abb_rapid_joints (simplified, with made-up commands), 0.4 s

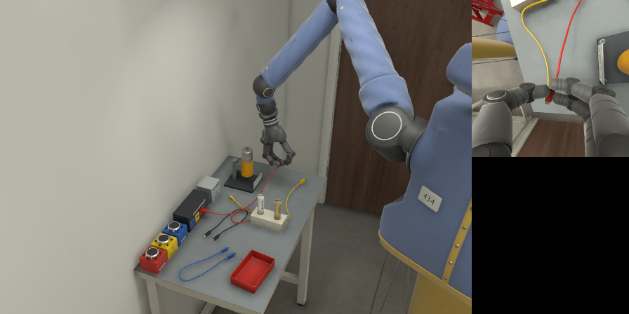R joints 43 132 -101 112 -45 28 146, -15 -789 126, -7 32 -94, 21 -92 -33, 1, tips 0 -13 159, 15 7 158, -15 15 162. Torso joints 746. Base. Camera 1133 431 1243, -50 -67 -54, -79 61 -2
MoveAbsJ [42.8,132.3,-101.2,111.8,-45.4,28.3,146.0], v10, fine, tool0;
g_MoveTo 1.1;
Set_thumb [0.0,-12.7,159.1];
Set_index [15.2,7.1,157.8];
Set_middle [-15.2,14.9,162.2];
Set_torso [745.8];
Set_base [0.0,0.0,0.0];

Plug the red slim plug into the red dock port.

MoveAbsJ [49.8,131.2,-111.6,116.2,-34.3,6.4,143.4], v300, fine, tool0;
g_MoveTo 0.0;
Set_thumb [0.0,-6.8,155.1];
Set_index [15.2,7.0,157.8];
Set_middle [-15.2,5.8,157.7];
Set_base [0.0,0.0,0.1];
